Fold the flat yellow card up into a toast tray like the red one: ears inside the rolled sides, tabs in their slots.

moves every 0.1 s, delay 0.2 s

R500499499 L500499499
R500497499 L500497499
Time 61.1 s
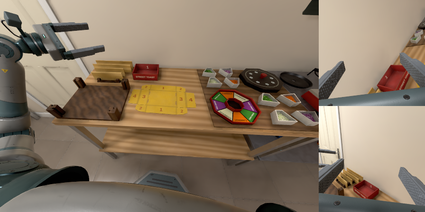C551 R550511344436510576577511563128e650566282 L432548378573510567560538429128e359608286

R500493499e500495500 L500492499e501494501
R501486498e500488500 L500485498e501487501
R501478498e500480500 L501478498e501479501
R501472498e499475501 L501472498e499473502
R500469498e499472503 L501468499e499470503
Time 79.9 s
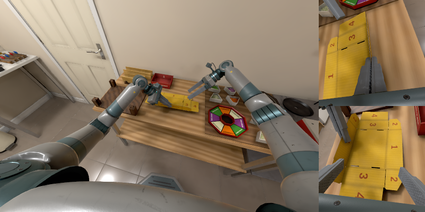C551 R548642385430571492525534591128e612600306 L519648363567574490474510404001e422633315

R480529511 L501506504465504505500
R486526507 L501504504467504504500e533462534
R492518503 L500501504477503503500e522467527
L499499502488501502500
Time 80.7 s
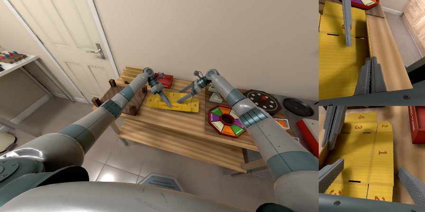C551 R538656391431572501526523594128e606606306 L520651365559559446470454417001e435619329

hold
R499499497
R497499492
R497500488
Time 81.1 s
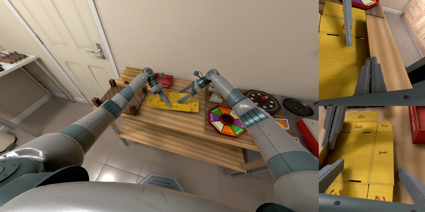C551 R538656391431572501526522594128e606606307 L520652365559560446470454416001e435619329

R497500487
R497501489502500499500 L500501499501500501500
R498504492507500498500 L502506498505500504500
R498507495512500497500 L503510497509499507500
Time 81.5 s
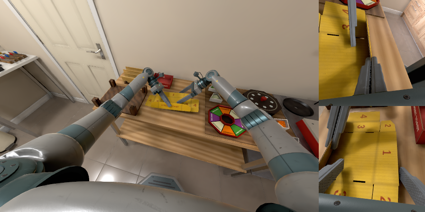C551 R537656387431573502526522594128e609608304 L519652365559560446470454416001e435619329

R498508495515500496500 L503513496513499509500
R498507494516499496500 L503511496514499508500
R497506494515499496500 L502507497512499504500
R497502493511499498500 L501502498511499500500
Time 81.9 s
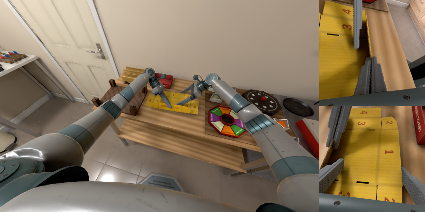C551 R537658386434574512527508596128e614612298 L520655364554570453474460412001e433620328

R496495491505499499500 L500499499511500497500
R495489489499499500476 L500499499513500496500
R494482488494499502500 L500499499516499495500
R494479488491499503460 L499499498519499495500
